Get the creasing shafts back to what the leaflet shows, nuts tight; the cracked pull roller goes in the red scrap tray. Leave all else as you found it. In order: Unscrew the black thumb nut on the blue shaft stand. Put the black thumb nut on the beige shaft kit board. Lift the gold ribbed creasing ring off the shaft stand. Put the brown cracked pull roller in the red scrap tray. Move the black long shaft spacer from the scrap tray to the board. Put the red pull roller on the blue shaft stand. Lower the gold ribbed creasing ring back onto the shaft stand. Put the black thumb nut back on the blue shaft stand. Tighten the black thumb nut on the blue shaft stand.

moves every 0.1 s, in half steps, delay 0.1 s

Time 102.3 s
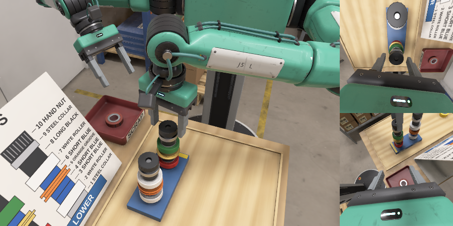C543 R471607397548574453430500428074e399587501 L501609357500600500416500554060e593573364

L507424507e497436514
L508414514e501426518
L508418517e499430520
L508432520e500448517
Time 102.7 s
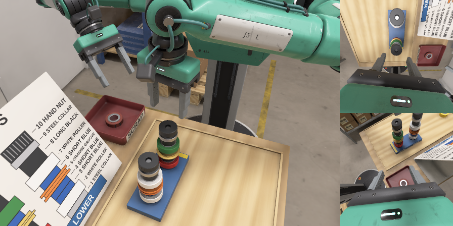C543 R471607397548574453430500428074e399587501 L502593359500600499416500554060e593558368

L507452516e498466513
L507468510e501474510
L505484506e500486506
Le497496503
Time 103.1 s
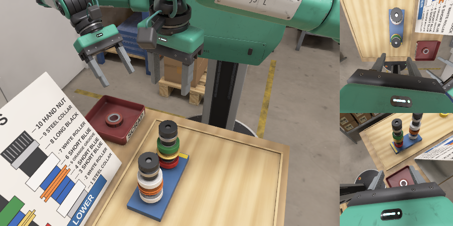C543 R471607397548574453430500428074e399587501 L503584362500600499416500554060e594552370

hold
hold
hold
hold
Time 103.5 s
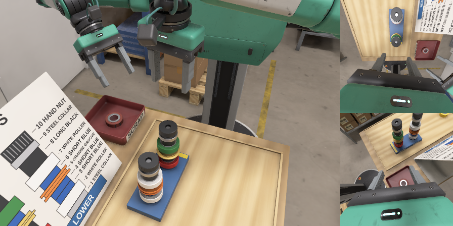C543 R471607397548574453430500428074e399587501 L503584362500600500416500554060e594552370

hold
hold
hold
hold
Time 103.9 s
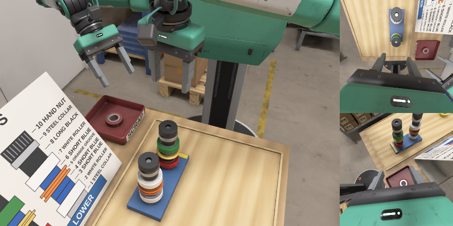C543 R471607397548574453430500428074e399587501 L503584362500600499416500554060e594552370

done
